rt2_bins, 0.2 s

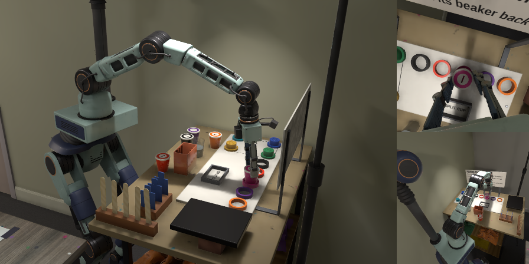R 686 165 81, 9 9 -99, 73 -68 0, 54. Base. Camera 1317 -922 775, -57 71 -41, 77 64 2

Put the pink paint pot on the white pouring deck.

0 128 128 127 128 128 128 169 128 128 128
